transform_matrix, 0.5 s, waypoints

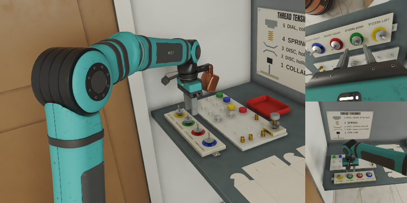R 558 470 72, 0 0 -100, -2 100 0, 42. Camera 163 -444 600, 24 87 -43, 94 -32 -14
matrix: -1.000 -0.018 0.003 0.558 -0.018 1.000 0.000 0.470 -0.003 0.000 -1.000 0.072; gripper: 0.042

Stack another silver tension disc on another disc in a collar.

matrix: -1.000 -0.017 0.001 0.648 -0.017 1.000 -0.001 0.440 -0.001 -0.001 -1.000 0.059
